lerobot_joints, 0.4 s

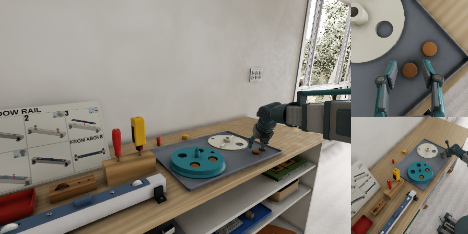R joints 21 81 49 50 -14 -49 -156, 664 -281 48, 43 -36 -83, -64 -77 0, 46. Torso joints 631. Base. Camera 191 469 397, 82 -52 -25, -54 -84 -1
{"j1.pos": 21.1, "j2.pos": 81.3, "j3.pos": 49.1, "j4.pos": 49.8, "j5.pos": -13.7, "j6.pos": -49.2, "j7.pos": -155.6, "grip.pos": 48, "t1.pos": 630.5, "forward.pos": 0.0, "left.pos": 0.0, "turn_left.pos": 0.0}

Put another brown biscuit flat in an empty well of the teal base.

{"j1.pos": 21.2, "j2.pos": 79.4, "j3.pos": 50.7, "j4.pos": 51.4, "j5.pos": -14.1, "j6.pos": -47.4, "j7.pos": -155.0, "grip.pos": 48, "t1.pos": 630.6, "forward.pos": 0.2, "left.pos": 0.0, "turn_left.pos": 0.0}
